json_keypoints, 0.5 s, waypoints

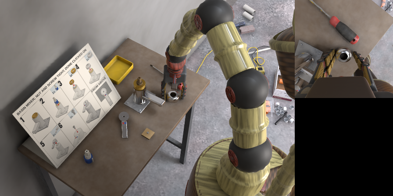R 351 -402 23, 0 0 -100, -97 -23 0, 67. Base. Camera 171 661 1493, 16 -56 -81, -96 -27 0
{"arm": {"points": [351.7, -401.9, 143.1, 393.4, -392.0, 22.9, 309.2, -412.2, 23.2]}, "base": [0.0, 0.0, 0.000]}

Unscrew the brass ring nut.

{"arm": {"points": [364.0, -396.0, 253.1, 405.9, -409.2, 133.3, 323.1, -383.7, 132.8]}, "base": [0.1, -0.1, 0.000]}
